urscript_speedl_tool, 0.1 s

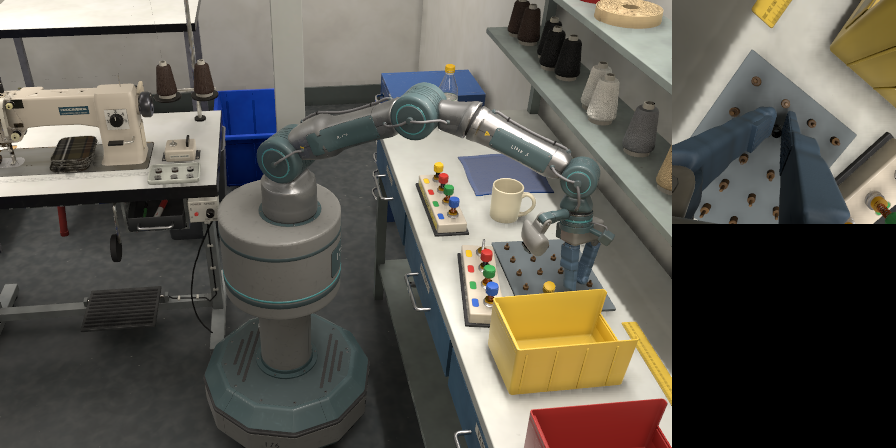R 526 981 1213, 5 98 -21, -90 -4 -43, 12. Camera 1025, 0 56 83, 100 0 0

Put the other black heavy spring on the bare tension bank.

speedl(in_tool([-0.057, 0.063, -0.116, 0.09, 0.04, -0.09]), a=5)
rq_move(230)
